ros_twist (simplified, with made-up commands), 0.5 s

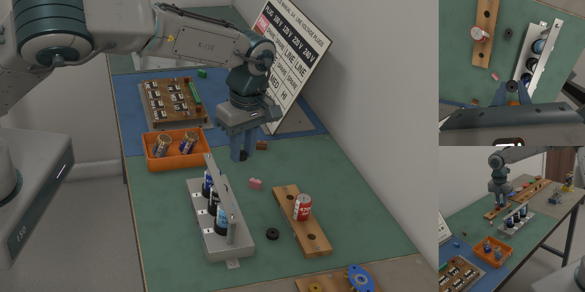R 582 113 987, 0 0 -100, -74 -68 1, 23. Base. Camera 620 -697 1592, -8 80 -59, 99 14 4

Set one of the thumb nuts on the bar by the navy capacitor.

twist: {linear: {x: -0.144, y: 0.042, z: -0.003}, angular: {x: 0.01, y: 0.00, z: 1.22}}
gripper: {position: 0.015}
cmd_vel: {linear: {x: 0.000, y: 0.000}, angular: {z: 0.000}}
